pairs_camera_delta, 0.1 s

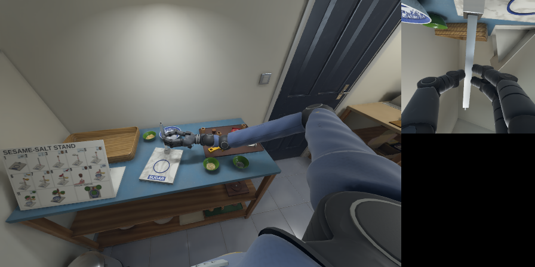R -210 22 814, -100 -7 7, -10 65 -76, 10, tips 0 -16 175, 15 16 177, -15 16 177. Base. Head -22 40. Camera 702, 0 -76 -65

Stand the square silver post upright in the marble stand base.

position x=+0 y=+5 z=+3 rotation rx=+0.0 ry=+0.0 rz=+0.1 grip=-10 thumb thumb_x=+0 thumb_y=+23 thumb_z=-11 index index_x=+0 index_y=-20 index_z=-9 middle middle_x=+0 middle_y=-20 middle_z=-9 | base forward=+0 left=+0 turn_left=+0.0
